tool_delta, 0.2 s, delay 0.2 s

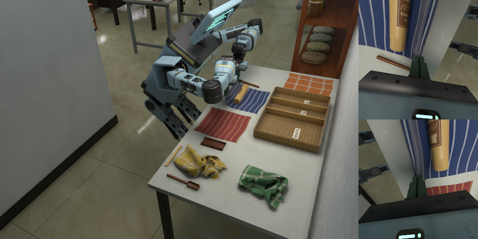R 222 956 1517, -1 100 0, 88 0 -47, 2. L 314 955 1685, 0 100 0, -88 0 48, 2. Base. Camera 1825, -4 60 80, 100 7 0

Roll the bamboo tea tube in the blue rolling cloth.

R500538482500500500498 L500462482500500500498
